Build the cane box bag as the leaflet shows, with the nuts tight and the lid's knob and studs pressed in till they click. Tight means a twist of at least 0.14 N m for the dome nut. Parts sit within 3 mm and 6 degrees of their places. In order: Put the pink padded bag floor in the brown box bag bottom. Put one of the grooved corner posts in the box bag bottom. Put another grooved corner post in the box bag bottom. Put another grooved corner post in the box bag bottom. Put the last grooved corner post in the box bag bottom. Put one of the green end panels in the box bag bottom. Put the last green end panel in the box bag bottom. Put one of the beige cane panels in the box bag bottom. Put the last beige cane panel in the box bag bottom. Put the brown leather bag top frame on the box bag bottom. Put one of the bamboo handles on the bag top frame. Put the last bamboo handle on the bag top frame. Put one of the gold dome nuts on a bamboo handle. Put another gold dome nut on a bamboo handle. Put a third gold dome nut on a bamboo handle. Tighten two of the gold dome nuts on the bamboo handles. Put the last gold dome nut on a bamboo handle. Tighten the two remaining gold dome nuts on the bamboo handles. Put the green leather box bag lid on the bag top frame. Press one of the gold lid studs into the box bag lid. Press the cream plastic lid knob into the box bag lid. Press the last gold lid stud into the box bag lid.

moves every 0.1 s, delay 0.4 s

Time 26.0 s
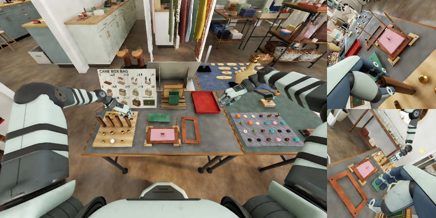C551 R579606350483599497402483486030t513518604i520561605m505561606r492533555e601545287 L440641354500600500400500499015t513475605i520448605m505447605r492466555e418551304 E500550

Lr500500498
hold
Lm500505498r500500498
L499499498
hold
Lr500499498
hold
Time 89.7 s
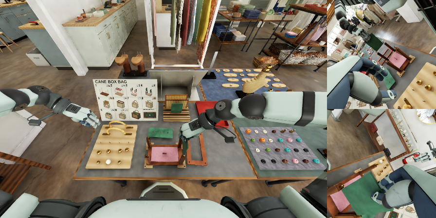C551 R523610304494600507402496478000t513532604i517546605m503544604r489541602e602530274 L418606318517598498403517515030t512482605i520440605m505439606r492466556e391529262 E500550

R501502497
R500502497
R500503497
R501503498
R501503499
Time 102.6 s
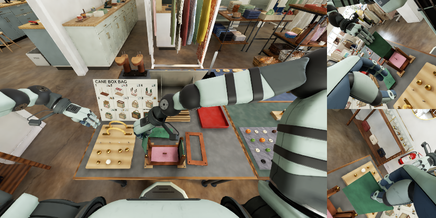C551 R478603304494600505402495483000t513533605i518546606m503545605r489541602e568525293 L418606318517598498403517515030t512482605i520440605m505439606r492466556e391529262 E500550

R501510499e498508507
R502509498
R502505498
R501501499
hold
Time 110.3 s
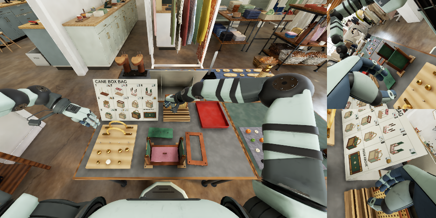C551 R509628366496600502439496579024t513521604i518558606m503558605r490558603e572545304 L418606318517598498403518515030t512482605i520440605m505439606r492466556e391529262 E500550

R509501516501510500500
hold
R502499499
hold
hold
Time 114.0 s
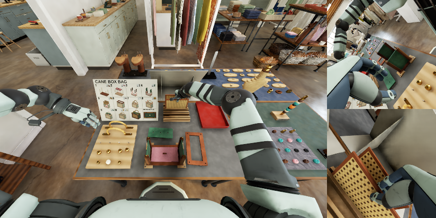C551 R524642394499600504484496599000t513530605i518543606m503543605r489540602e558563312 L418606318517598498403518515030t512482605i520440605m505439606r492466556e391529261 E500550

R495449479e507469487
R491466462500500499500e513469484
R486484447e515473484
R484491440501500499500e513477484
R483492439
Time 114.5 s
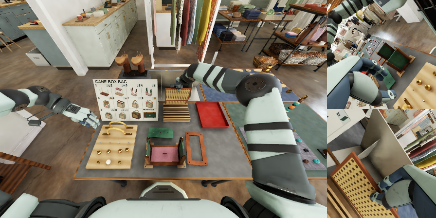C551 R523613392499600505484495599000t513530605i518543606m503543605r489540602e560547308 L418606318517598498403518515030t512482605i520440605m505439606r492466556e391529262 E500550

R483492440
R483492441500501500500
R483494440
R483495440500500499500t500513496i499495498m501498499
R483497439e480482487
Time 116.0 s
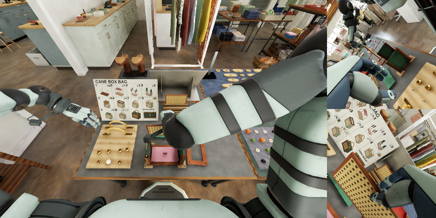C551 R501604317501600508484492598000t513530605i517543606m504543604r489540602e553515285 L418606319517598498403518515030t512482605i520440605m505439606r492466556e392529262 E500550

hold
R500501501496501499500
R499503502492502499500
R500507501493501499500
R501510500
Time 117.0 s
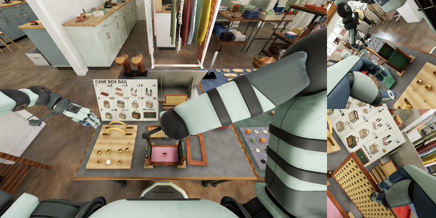C551 R500608318503600499486502599000t513530605i517543606m504543604r489540602e553518288 L418606318517598498403518515030t512482605i520440605m505439606r492466556e391529262 E500550

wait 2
R501500499
R501501500
R501502500
R501502499
R501502498
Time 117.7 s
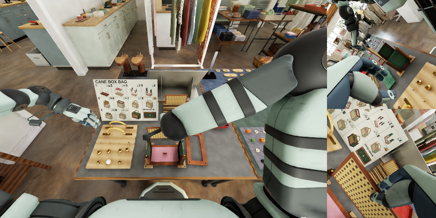C551 R500610318503600498486502599000t513530605i517543606m504543604r489540602e552519290 L418606318517598498403518515030t512482605i520440605m505439606r492466556e392529262 E500550

R501502499
R500502499t500514495i500496498m500498498r500499500
R499502499
R500503499
R501503499
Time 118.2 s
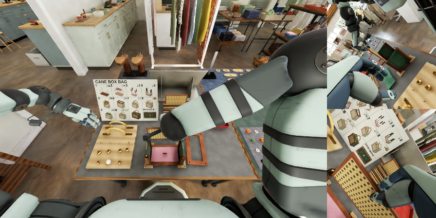C551 R500612318503600498486502599000t513530605i517543606m504543604r489540602e551520290 L418606318517598498403518515030t512482605i520440605m505439606r492466556e392529262 E500550

R501502499r501497499
R502503499
R503503499500501502500
R504503499
R501499499500500499500
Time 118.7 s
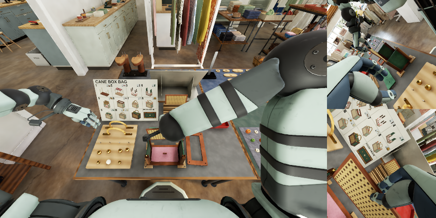C551 R500613318503600498486502599000t513530605i517543606m504543604r489541603e550521291 L418606318517598498403518515030t512482605i520440605m505439606r492466556e392529262 E500550

hold
hold
Rm500499500
hold
hold
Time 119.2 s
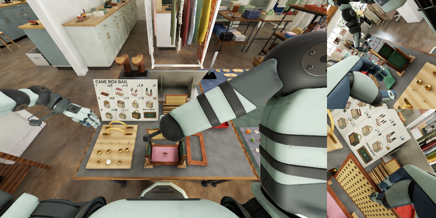C551 R500614318503600498486502599000t513530605i517543606m504542603r490540603e550521292 L418606318517598498403518515030t512482605i520440605m505439606r492466556e392529262 E500550

R501494498
R501490498
R501489499
R501489499
R501489499
R501489499
R501493499
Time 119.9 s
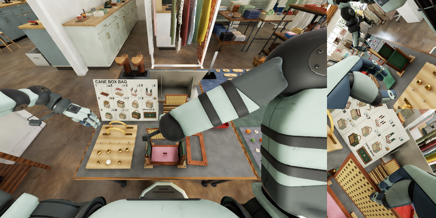C551 R500612318503600498486502599000t513530605i517543606m504543604r489540603e551520290 L418606318517598498403518515030t512482605i520440605m505439606r492466556e392529262 E500550

hold
hold
R504501499499500503500
R506502499499500506500
R506505499499500505500r501496498
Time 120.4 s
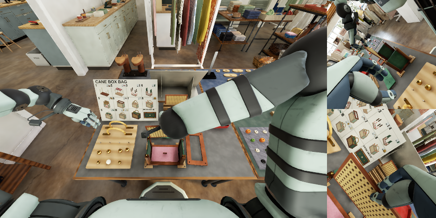C551 R499607318503600498486502599000t513530605i517543606m504543604r489540603e553517288 L418606318517598498403518515030t512482605i520440605m505439606r492466556e392529262 E500550

R504508499
hold
R500502499
hold
hold
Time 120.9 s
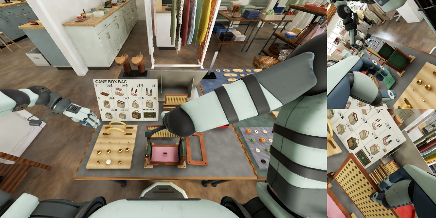C551 R501608318497600497486503599000t513530605i517544606m504543604r490540603e557519289 L418606318517598498403518515030t512482605i520440605m505439606r492466556e391529262 E500550

hold
hold
R501496499500499501500
R500493499501498502500
R501498499
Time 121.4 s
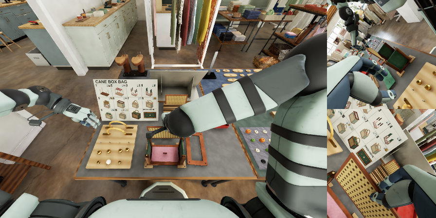C551 R501610318497600497486503599000t513530605i517544606m504543604r490540602e557520290 L418606318517598498403518515030t512482605i520440605m505439606r492466556e392529262 E500550

R502504499
R501504499
hold
hold
hold
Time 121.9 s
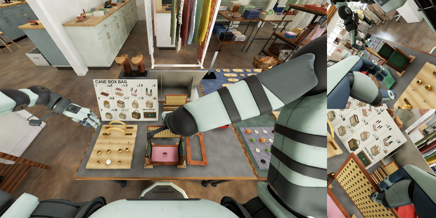C551 R501609318495600498484502599000t513531605i517544606m504543604r490539602e559519290 L418606318517598498403518515030t512482605i520440605m505439606r492466556e391529262 E500550

hold
R502501499500499500500
R501502498500498500500
R501502498
R501501499
R501502499
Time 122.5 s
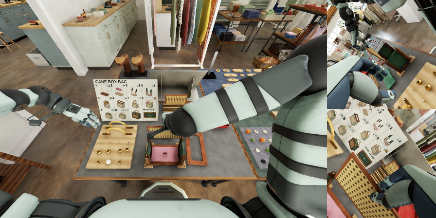C551 R501610318495600498484502599000t513531605i517544606m504543604r490539602e558520290 L418606318517598498403518515030t512482605i520440605m505439606r492466556e391529262 E500550

R501502499
R500501499
R499501499
R500502499
R500502499
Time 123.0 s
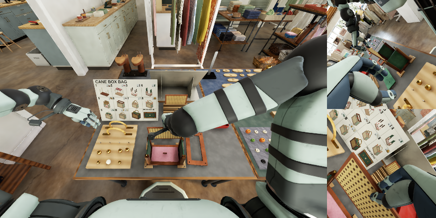C551 R501612318496600497483502598000t513531605i517544606m504543604r490539602e558521291 L418606318517598498403518515030t512482605i520440605m505439606r492466556e391529262 E500550

R501503498
R502503498
R502503499500500501500
R503502499
R503501499
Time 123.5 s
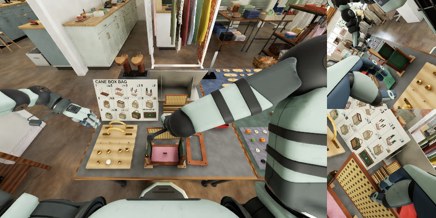C551 R500613318496600497483502598000t513531605i517544606m504543604r490539602e557521292 L418606318517598498403518515030t512482605i520440605m505439606r492466556e391529262 E500550

hold
hold
hold
R502512499501500502500
R503525499501500503500e496519517
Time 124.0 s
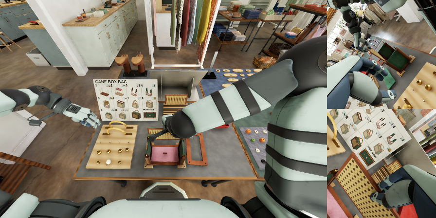C551 R501614318495600497483502598000t513531605i517544606m504543604r490539602e558522292 L418606318517598498403517515030t512482605i520440605m505439606r492466556e391529262 E500550

R502530499e493523519
R501529499
R500527499501500501500
R500522499
R501513498
hold
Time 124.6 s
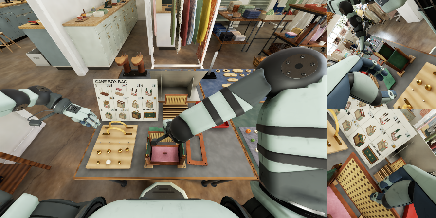C551 R501625318492600498483501598000t513531605i517544606m504543604r490539602e556528298 L418606318517598498403517515030t512482605i520440605m505439606r492466556e391529262 E500550

hold
R501499499t501514495i500494498m499500500
hold
hold
hold
R501508499
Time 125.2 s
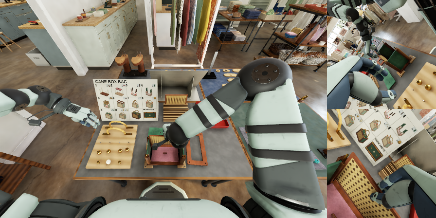C551 R501633318492600499483500598000t513531605i518544606m503543604r490539602e551535302 L418606318517598498403517515030t512482605i520440605m505439606r492466556e391529262 E500550

R501517499499499499500
R501520499
R501518499500500500500
R501511498
hold
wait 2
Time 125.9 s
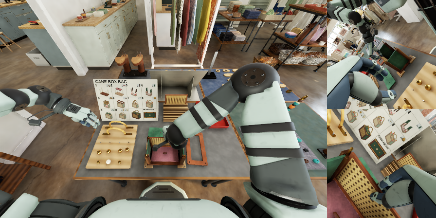C551 R501639318493600498482501598000t513531605i518544606m503543604r490539602e550539305 L418606318517598498403517515030t512482605i520440605m505439606r492466556e392529262 E500550

hold
Rt500510496i500496498r500498499
Rt500504499i500499500r500499500
Rt500499500i500501500r500501500
Rm500501500
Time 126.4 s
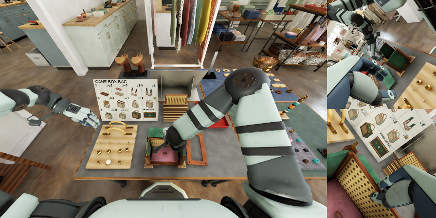C551 R501642318493600498482501598000t513531605i518544606m503543604r490539602e548542306 L418606318517598498403518515030t512482605i520440605m505439606r492466556e392529262 E500550

Ri500501500m500502500r500501500
Rt500500499i500502501r500502500
Rt500498499i500505500m500504500r500504500
Rt500494499i500510499m500507500r501506499
Rt499491500i499514499m500510501r500516501
Rt499494500i500509499r500513500
Rt499499500i500504500r499508500
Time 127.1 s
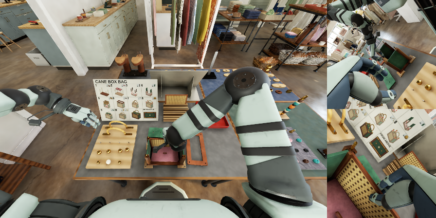C551 R501642318493600498482501598004t514528605i518545606m503545604r490541602e548542306 L418606318517598498403518515030t512482605i520440605m505439606r492466556e392529262 E500550

Ri500499500r500503499
Rr500501500
hold
hold
hold
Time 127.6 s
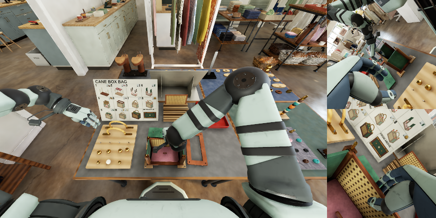C551 R501642318493600498482501598021t512522604i518557605m503555605r490555602e548542306 L418606318517598498403518515030t512482605i520440605m505439606r492466556e392529262 E500550

R501483499
R502466501t500498500i500502500m500503500r500502500
R504460511e526476486
R507463523e533484489
R511478539501500499500e531498496
R514495551
R515503556501501499500
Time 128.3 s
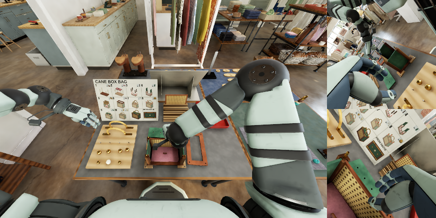C551 R502632319493600498482501598022t512522604i517556605m503556605r490557602e551536303 L418606318517598498403518515030t512482605i520440605m505439606r492466556e392529262 E500550

R515504555502501499500
R515504554502500499500
R515504555502500499500
R515504555502501499500
R515504555502501499500e491520511
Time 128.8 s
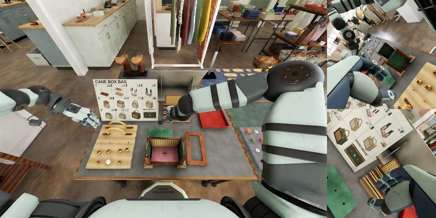C551 R508626344494600499483500599024t512521604i517558605m503558605r490558602e566536301 L418606318517598497403517515030t512482605i520440605m505439606r492466556e391529262 E500550

R515504555502500499500e488524512
R514503554502500499500e482525512
R514503552502501499500e476528512
R513503549502501499500e469531511
R512503542e465533509
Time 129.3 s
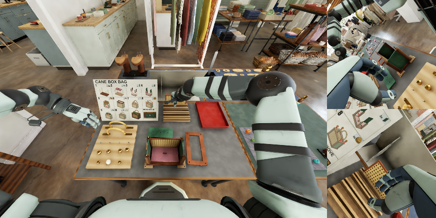C551 R516628375497600502484498599024t512521604i517558605m503558605r490558602e565545306 L418606318517598498403517515030t512482605i520440605m505439606r492466556e391529262 E500550

R509501535502500499500
R505499521
R502498506
hold
hold
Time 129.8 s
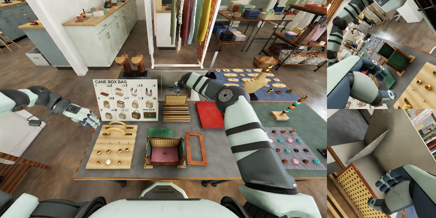C551 R523631402499600503484497599024t512521604i517558605m503558605r490558602e552560311 L418606318517598498403517515030t512482605i520440605m505439606r492466556e391529262 E500550

R502499498
hold
R501504497t500502500i500497500m500498500r500497500
R502518496i500498500m501499500
R503529495t501500500i500499500r500499500
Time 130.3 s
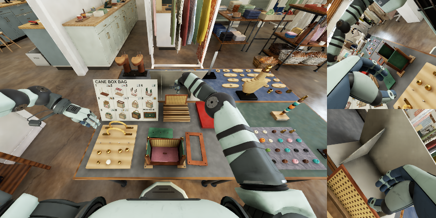C551 R523630406499600504484495599024t512521604i517558605m503558605r490558602e545567312 L418606318517598498403517515030t512482605i520440605m505439606r492466556e391529262 E500550

R502527497t501500500i500499500r500499500
R502518498t501504499i500497499m500499499
R501508497t500501500i500499500m500498500
Rt500501500i500499500m499500500
Rt500504499i500498499m500499500
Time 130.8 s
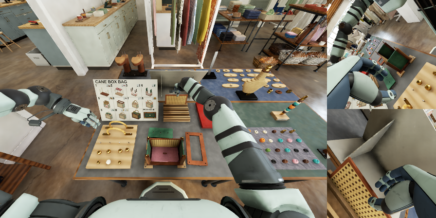C551 R524639406499600504484496599022t513522604i517556605m504557605r490556602e546571313 L418606318517598498403518515030t512482605i520440605m505439606r492466556e391529262 E500550

Rt499500500i500499500m500499500r500498500
Rt499503500i500496500m500496500r500495500
Ri500498501r500495500
Ri500496500m500496500r500495500
Rt500503500i500495500m500496500r500495500
Ri500495500m500496500r500495500
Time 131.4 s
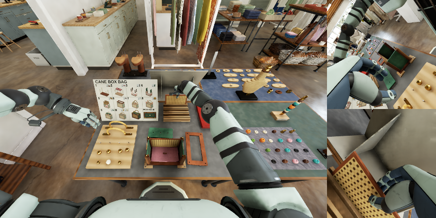C551 R524643406499600504484495599016t513525604i517553604m503556605r490555602e545576312 L418606318517598498403518515030t512482605i520440605m505439606r492466556e391529262 E500550

Rt500503500i500495500m500496500r500495500
Rt500503500i500495500m500496500r500495500
Rt500503501i500495500m500496501
Rt500498500i500499499m500495500
Rt500501500i500497499m500499500r500498500
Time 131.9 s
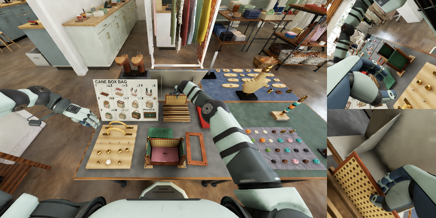C551 R524643406499600504484495599008t512528604i517548605m503550605r490547602e545576312 L418606318517598498403518515030t512482605i520440605m505439606r492466556e391529262 E500550

Rt501505498i500495498m500500499r500496500
Rt501512496i500496498m500500498
Rt501515495i500496498m500499499
hold
Rt501514496i499495498m500498500r500499500
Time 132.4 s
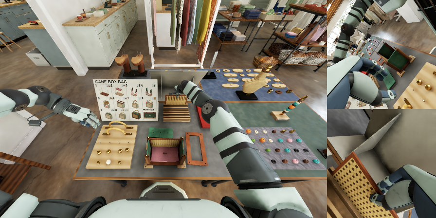C551 R524643406499600505484495599003t513527605i517543606m503544605r490542602e545575312 L418606318517598498403518515030t512482605i520440605m505439606r492466556e391529262 E500550

Rt501513496
hold
Rr500498499
hold
hold
R502499497
R502499496
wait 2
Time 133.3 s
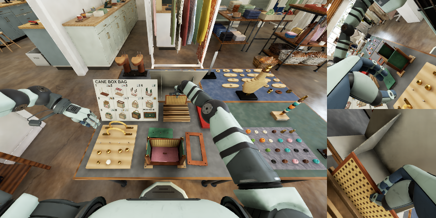C551 R524643406499600504484496599001t513529604i517542605m503542604r489539603e545576312 L418606318517598498403518515030t512482605i520440605m505439606r492466556e391529262 E500550

hold
R501481497 L500499511
R501464495 L500500524
R498460486 L500500532
R494465473 L499500536
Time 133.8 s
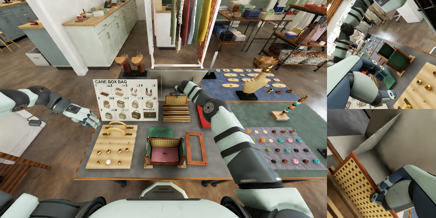C551 R524643405499600504484495599001t513529604i517542605m503542604r489539603e545575312 L418606318517598498403518515030t512482605i520440605m505439606r492466556e391529262 E500550

R490468462t500513496r501498499e525456489 L499500538
R486473452500500501500 L499499540
R484477446501500501500 L499499539
R484478443 L499500531
R483478442 L500500520
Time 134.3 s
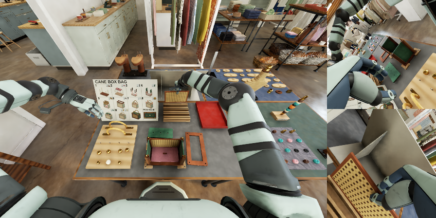C551 R522626398499600505484495599001t513529604i517542605m503542604r489539603e553556311 L417606334517598497403518515030t512482605i520440605m505439606r492466556e392535272 E500550

R483477442500501500500 L501499508501499500500
R483477442
R483478442
R483481442499500501500e494479483
R483485442500501501500e490481484
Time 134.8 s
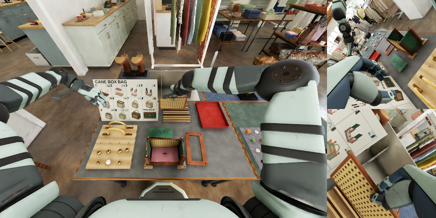C551 R512613368498600507484493599001t512529605i517542605m503542604r490539603e563535301 L417607351517598497403518515030t512482605i520440605m505439606r492466556e397547287 E500550

R484492447
R486498455
R491501468i500496499
R497502484
hold
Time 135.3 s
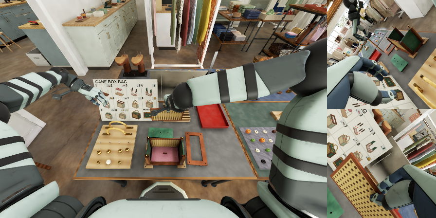C551 R503603338497600509486491599001t512529605i517542605m503542604r490539603e561521291 L417606351517598498403518514030t512482605i520440605m505439606r492466556e397547288 E500550

hold
hold
R500499499
hold
L502499497
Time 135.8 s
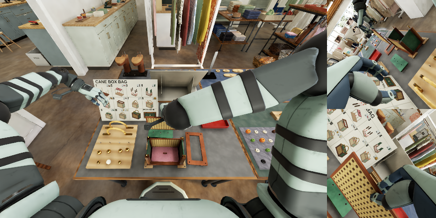C551 R499603327498600508486492599001t513530604i517543606m503542604r490539603e555517286 L417607351517598498403517514030t512482605i520440605m505439606r492466556e397547288 E500550

hold
L502498498
hold
hold
hold
